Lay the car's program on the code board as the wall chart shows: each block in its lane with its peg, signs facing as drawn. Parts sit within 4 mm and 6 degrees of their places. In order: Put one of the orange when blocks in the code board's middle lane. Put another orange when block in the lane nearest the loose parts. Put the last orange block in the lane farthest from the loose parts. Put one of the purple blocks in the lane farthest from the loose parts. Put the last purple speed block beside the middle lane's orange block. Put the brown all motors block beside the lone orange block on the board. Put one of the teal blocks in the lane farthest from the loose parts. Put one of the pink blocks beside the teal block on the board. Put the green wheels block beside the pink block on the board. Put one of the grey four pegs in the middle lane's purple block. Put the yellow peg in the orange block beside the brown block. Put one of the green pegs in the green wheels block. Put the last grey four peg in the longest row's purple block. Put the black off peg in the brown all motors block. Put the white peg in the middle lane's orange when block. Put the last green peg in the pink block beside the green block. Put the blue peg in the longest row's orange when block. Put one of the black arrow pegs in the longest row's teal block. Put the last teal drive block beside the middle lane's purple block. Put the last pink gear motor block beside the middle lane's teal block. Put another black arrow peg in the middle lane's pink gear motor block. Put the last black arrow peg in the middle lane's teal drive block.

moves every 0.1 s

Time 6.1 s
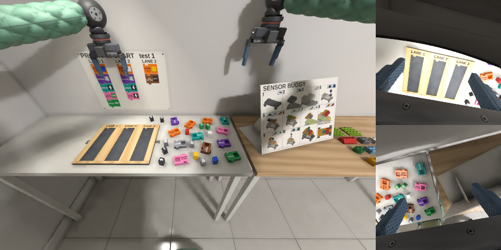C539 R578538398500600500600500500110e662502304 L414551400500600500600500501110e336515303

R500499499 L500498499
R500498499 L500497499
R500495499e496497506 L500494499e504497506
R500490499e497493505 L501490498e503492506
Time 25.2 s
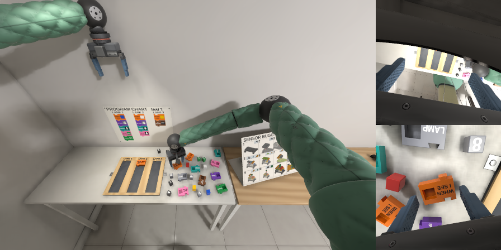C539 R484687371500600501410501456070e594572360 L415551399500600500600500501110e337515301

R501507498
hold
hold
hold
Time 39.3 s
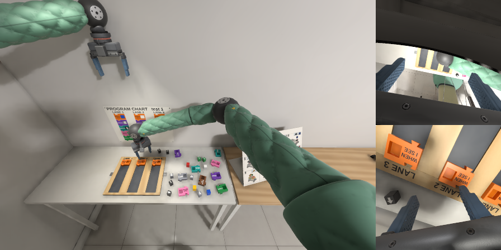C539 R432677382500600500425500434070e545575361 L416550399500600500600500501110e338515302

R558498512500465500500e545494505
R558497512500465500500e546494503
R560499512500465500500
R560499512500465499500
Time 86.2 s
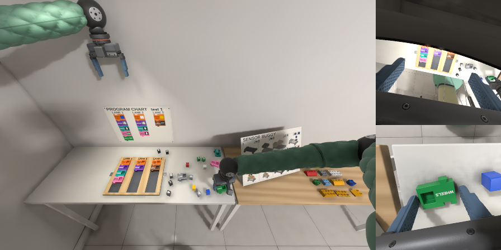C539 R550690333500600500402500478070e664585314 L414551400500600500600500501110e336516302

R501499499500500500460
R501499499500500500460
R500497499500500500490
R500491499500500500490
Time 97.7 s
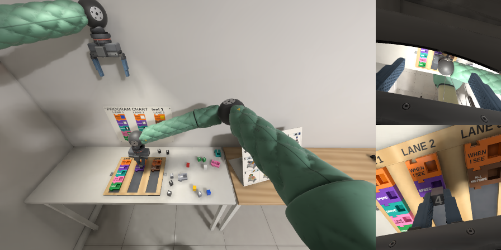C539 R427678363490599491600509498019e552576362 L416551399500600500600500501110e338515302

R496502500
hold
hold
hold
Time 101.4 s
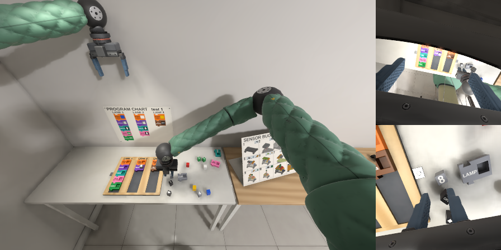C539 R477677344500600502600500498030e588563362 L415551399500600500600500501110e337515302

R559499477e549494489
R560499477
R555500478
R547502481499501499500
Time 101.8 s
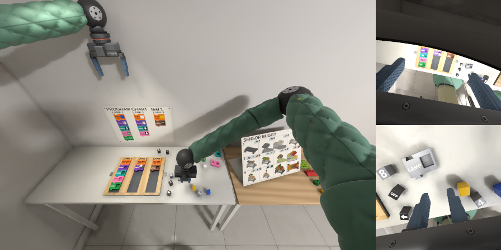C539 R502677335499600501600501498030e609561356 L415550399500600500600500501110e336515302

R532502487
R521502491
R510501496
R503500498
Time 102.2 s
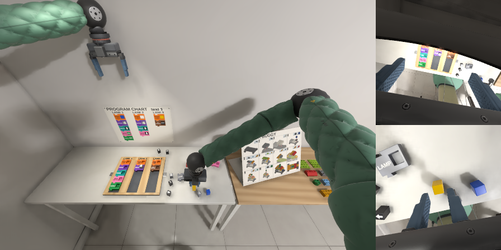C539 R511679332500600500600500497030e618561353 L414551400500600500600500501110e336516302

hold
hold
R501508499
R501517499e494512502
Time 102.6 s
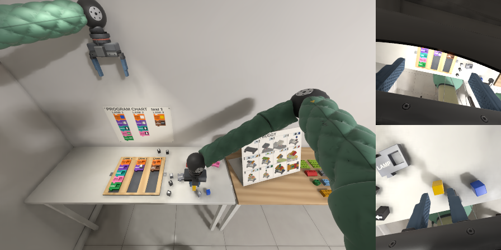C539 R511680332500600500600500497030e618562353 L415551400500600500600500501110e336515302

R501518499e492513502
R500514499e495509502
R500510499e498508501
R501506499
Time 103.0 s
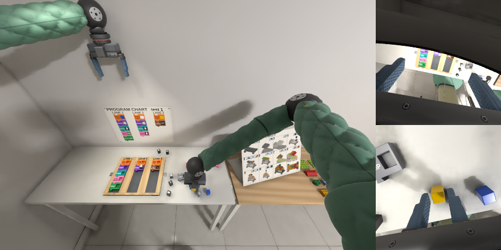C539 R511687331500600500600500497030e616567353 L415551400500600500600500501110e336516302

hold
hold
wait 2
R501499499500500500470
hold
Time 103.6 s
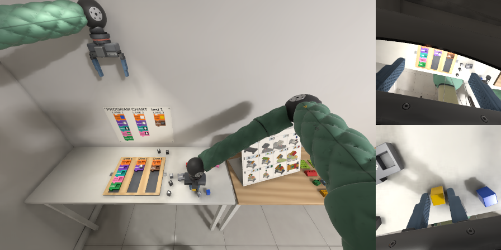C539 R511688331500600500600500497030e616567353 L415551400500600500600500501110e336516302

hold
hold
hold
hold
R501495499
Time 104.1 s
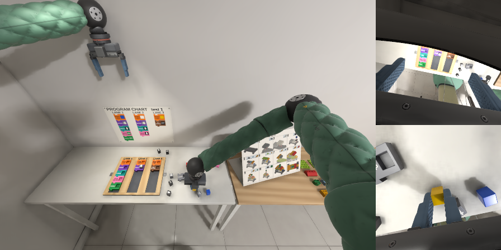C539 R511688331500600500600500497019e616567353 L415551400500600500600500501110e336516302

R500488499
R499480500
R498474501
R492474505500499501500
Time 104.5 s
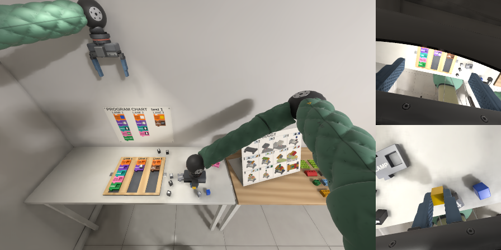C539 R511681332500600500600500497019e617562353 L415551400500600500600500501110e336516302

R482479512499499501500
R471487520498500501500e477493510
R460491529498500502500e467496513
R453495533498499503500 Le504500506
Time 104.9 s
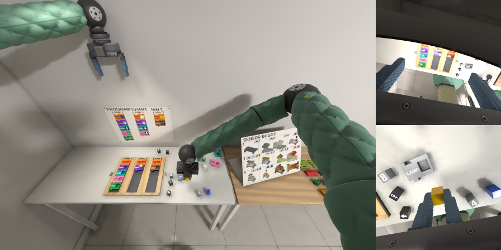C539 R499673341498600498600502497019e608557357 L414550400500600500600500501110e336515302

R452498533498499503500
R453498533499499503500
R455500531499499503500
R454498533498499503500
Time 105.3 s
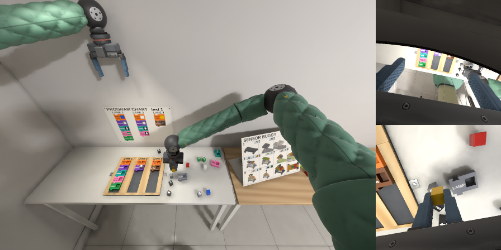C539 R478674355495600495600505499019e593561361 L415551399500600500600500501110e337515301

R453500533498499503500
R455502532499499503500
R461505528499500503500
R469508522499500502500
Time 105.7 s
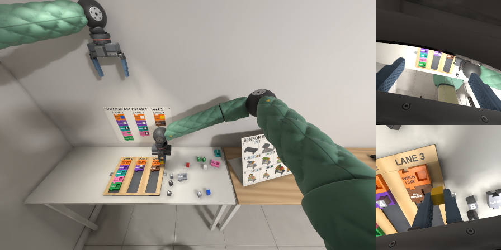C539 R459676369491599491600509500019e578567363 L415551399500600500600500501110e337515301

R480508514
R490506507
R497502502500500501500
hold
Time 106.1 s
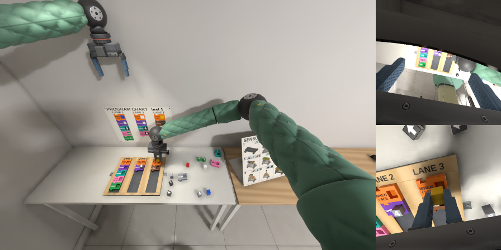C539 R453678373490599490600510500019e573571363 L415551399500600500600500501110e337515301

R501498499
hold
R501501499
R501507499501500500500
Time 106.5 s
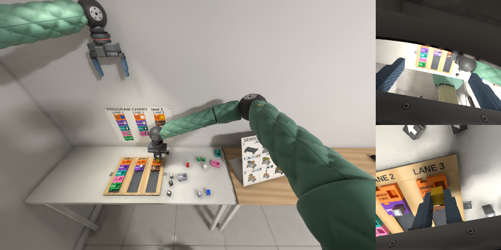C539 R452679373490599490599510500019e573571363 L415551399500600500600500501110e337515301

R501509500
R501507500501500500500
R502504500501500500500
R503502501502500499500
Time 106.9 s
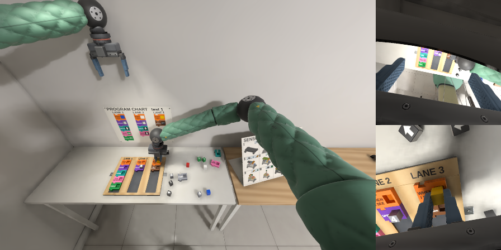C539 R453682373490599491600510500019e572573363 L415551399500600500600500501110e337515301

R503502500504500497500
R501503499505500494500e481496501
R500504499506500494500
R500504499505500495500
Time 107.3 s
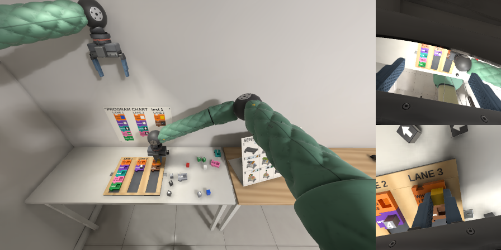C539 R453685374497600498600503500019e567571363 L415551399500600500600500501110e337515302

R500502499504500497500
hold
hold
hold
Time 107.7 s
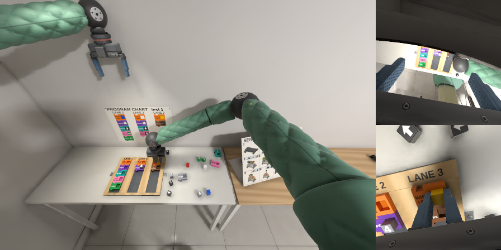C539 R453685373499600501600501500019e565570363 L415551399500600500600500501110e337515302

hold
R501499499500500499511
hold
R501499499501500500500
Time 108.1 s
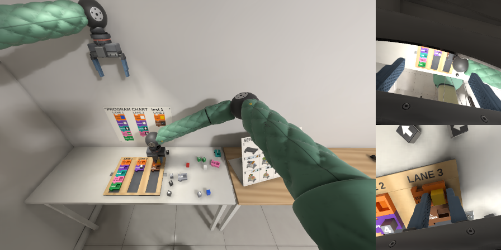C539 R453685373500600501600500500030e564570363 L415551399500600500600500501110e337515302

hold
R501496499
R500492498
R502488498
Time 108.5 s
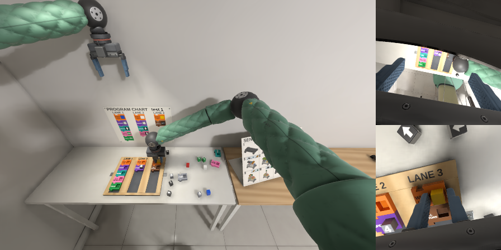C539 R453684373500600501600500500030e564569363 L415551399500600500600500501110e337515301

R505485499500501500500
R513485501500505500500
R525487502500509500500
R540491503500513500500e531493499
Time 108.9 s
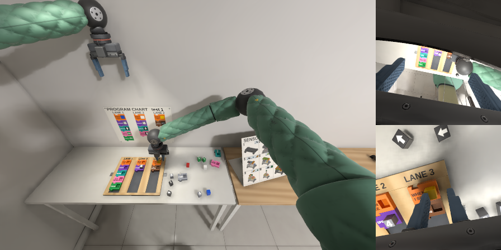C539 R459679374500600502600500493030e571565364 L415551399500600500600500501110e337515302

R554495503499518500500
R563497504499522500500
R565497505500523501500
R563499504500522500500
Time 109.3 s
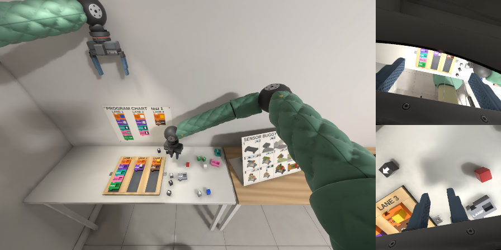C539 R483676376500600501593501464030e594560360 L415549399500600500600500501110e337514301

R563499504500522500500e550498486
R563499504500522500500e551498483
R564499504499523500500e550498481
R560501504499521500500
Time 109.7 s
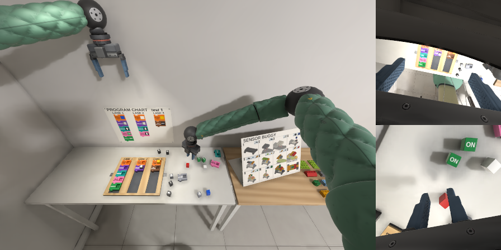C539 R510678378500600501576501435030e617559353 L415551399500600500600500501110e336515301

R555501505500519500500
R542500503500514500500
R529502501500510500500
R515502500500506500500
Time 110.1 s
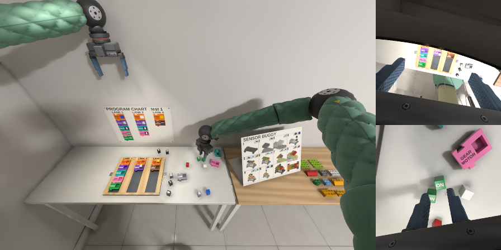C539 R528678380499600500560501420030e632558345 L414550399500600500600500501110e336515301

R506500500
hold
hold
hold
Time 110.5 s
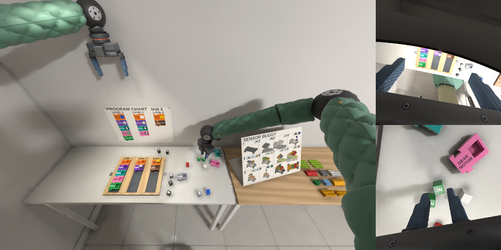C539 R530678381499600500558501418030e633559345 L414550399500600500600500501110e336515301

R501508499
R501516499
R500517498e489511506
R500514499e489508506
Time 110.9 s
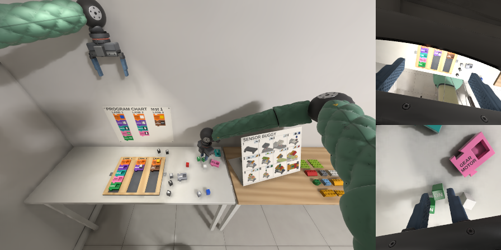C539 R529684380499600500558500418030e632562345 L414550399500600500600500501110e336515301

R501510499e492509504
R501506499e495511502
R501501499
hold
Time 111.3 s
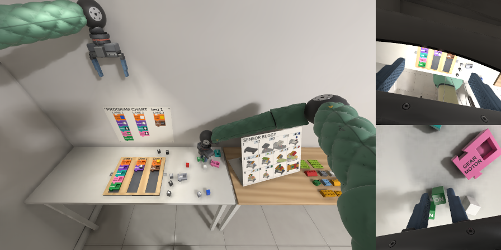C539 R529688381500600500558501418030e631564346 L415551399500600500600500501110e336515301

hold
hold
R501499499500500500470
hold
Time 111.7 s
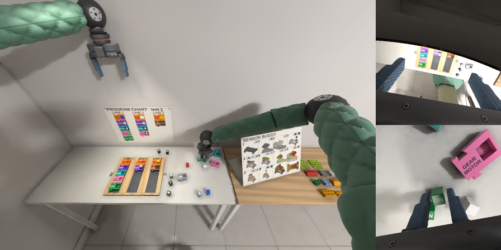C539 R530688381500600500558501418021e631564346 L414551399500600500600500501110e336515301

hold
hold
R501498499
R500491499
R500483499
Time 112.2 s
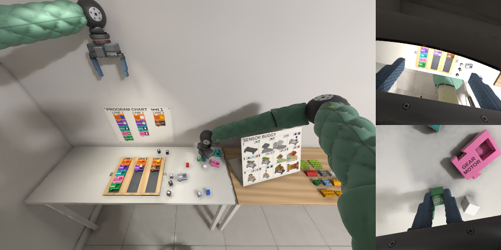C539 R529687380500600500558501418019e631563346 L414551399500600500600500501110e336515301

R498476498
R494473497500499500500
R483476492500496500500
R470482488500493501500e477494513
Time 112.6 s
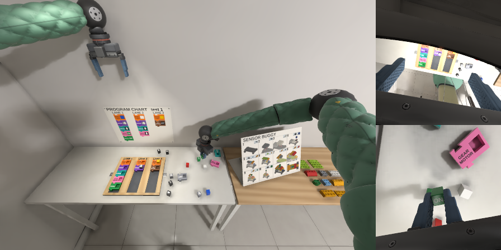C539 R526677379499600500560501420019e631559346 L414551399500600500600500501110e336515301

R454489483500490501500e465499519
R443494479500488502500e455506522
R439498477500487502500e451509522
R439498478500487502500
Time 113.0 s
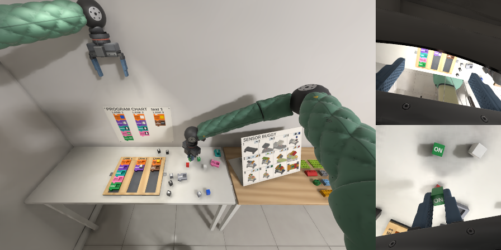C539 R503673371497600500573502431019e614557354 L414550400500600500600500501110e336515301

R440498477500487503500
R439498476500487503500
R439499477500487502500e445512514
R438499477500487502500e442510512
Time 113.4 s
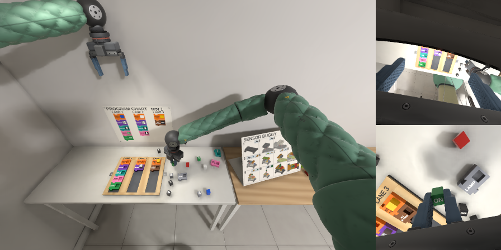C539 R480673362495600499583504445019e592561361 L415550399500600500600500501110e337515301

R439498477500487502500e442511509
R438499476499487503500e443514506
R439498477499487503500e444515503
R439498477500487502500
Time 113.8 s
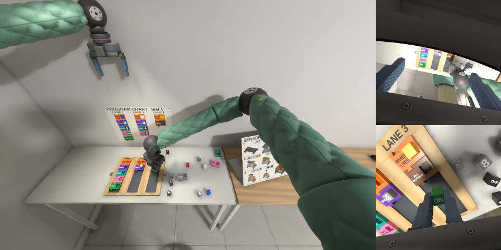C539 R450674352492600496593506464019e569565364 L415551399500600500600500501110e337515302

R439498476500487502500
R438498476499487502500
R439499476499487502500
R441501477499487503500
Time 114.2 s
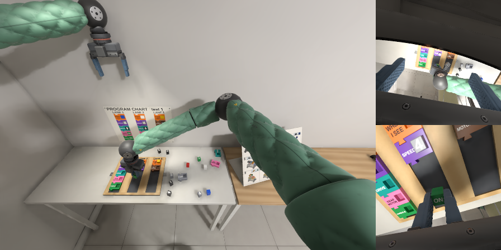C539 R423674342491599493598508483019e544571362 L415551399500600500600500501110e337515302

R445503478499488503500
R454506482499490502500
R468507487500493501500
R481507492500496501500
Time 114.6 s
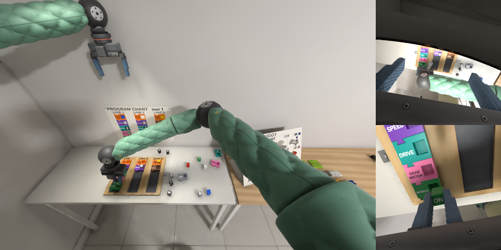C539 R403677334490599490600510498019e526577357 L416551399500600500600500501110e338515302

R492503496500498501500
R499500499
hold
hold
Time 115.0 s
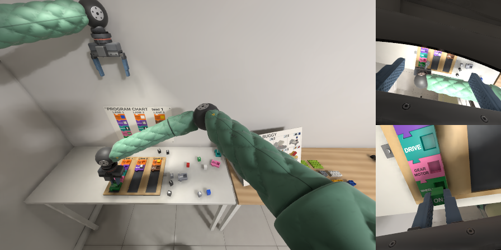C539 R401678333490599490599511500019e524579356 L416551400500600500600500501110e338515302

R501503499
R501508499
R501508499
R502505500
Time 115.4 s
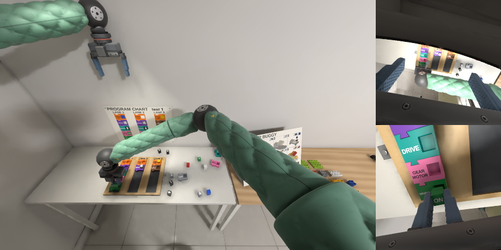C539 R401681333490599490599510500019e523580355 L416551400500600500600500501110e338515302

R503502501502500499500
R503502501503500498500
R501502499504500496500
R500503498506500494500
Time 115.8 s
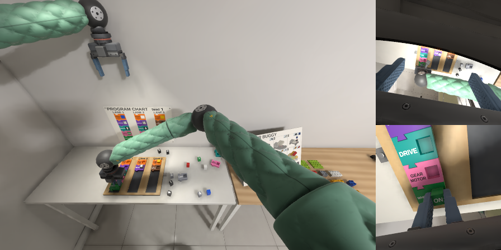C539 R401683334493600493600507500019e521580355 L416551399500600500600500501110e338515302

R500504498506500494500
R500503498505500496500e487507494
R500501499503500498500
R501499499
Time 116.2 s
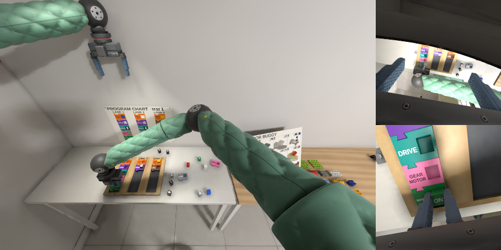C539 R401684334499600500600501500019e516578353 L416550400500600500600500501110e338515302

hold
hold
R501499499500500500511
hold
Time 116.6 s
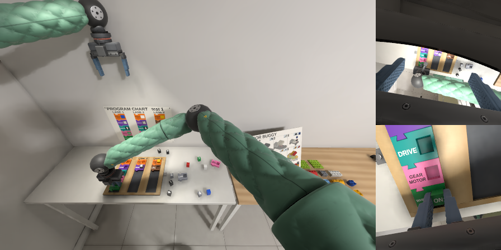C539 R401684334499600500600501500023e516579353 L416550400500600500600500501110e338515302

hold
hold
R501497499
R501494499
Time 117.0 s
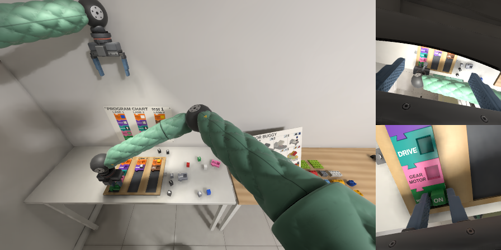C539 R401684334499600500600501500030e516579353 L416550400500600500600500501110e338515302

R501490498
R503487498
R508485499500499500500
R519487498500498500500
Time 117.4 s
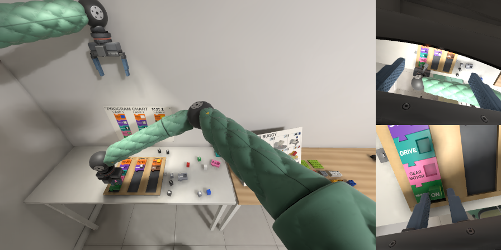C539 R403679333499600500600501501030e518575354 L416550400500600500600500501110e338515302

R532490496500496500500
R547493495500495500500
R558496494500494500500
R563498493500493500500
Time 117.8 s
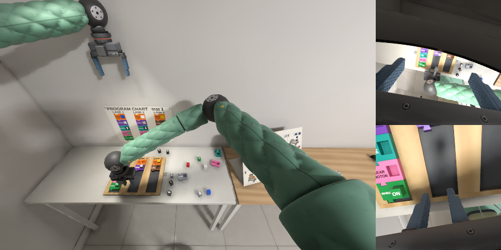C539 R424677331499600500600501509030e533570360 L416550400500600500600500501110e338515302

R565499493500493499500
R563499493500493499500
R562499493499493499500
R563499494499493499500
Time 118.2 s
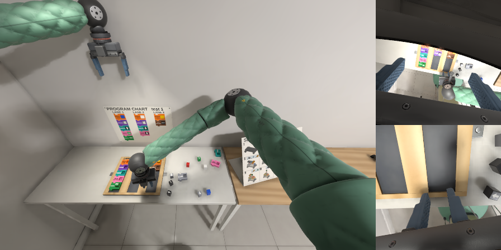C539 R451677329499600500598501520030e555566364 L416550399500600500600500501110e338515302

R565500494500494499500e551491501
R563499493500494500500e551488499
R564499493500493500500
R565500493500493499500
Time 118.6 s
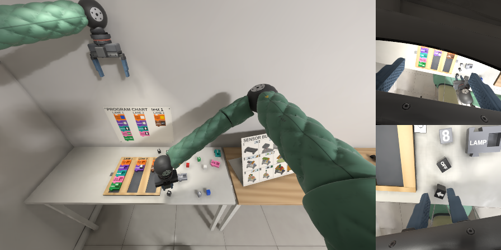C539 R479678327499600500596501530030e579561363 L415551399500600500600500501110e337515302

R563499493500493499500
R563499493500493499500e553487489 Le504502506
R562500494500493499500e551486487
R555501494500494500500e556501483
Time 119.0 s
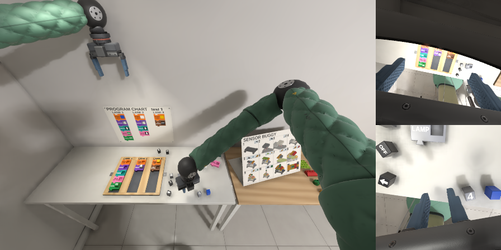C539 R505677324500600501592500539030e602555359 L415550400500600500600500501110e337515302

R549501495500495500500e559514478
R536502495500497499500e547521480
R523502497500498499500e535520484
R510500499e517513491
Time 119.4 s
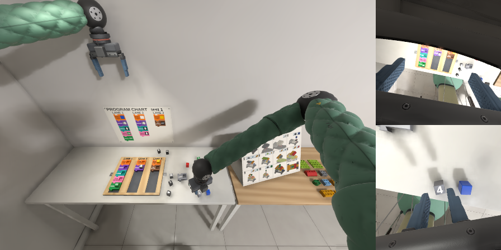C539 R518679323500600500590500544030e623562350 L414551400500600500600500501110e336515302

hold
R500499499500500500500
hold
R501501499
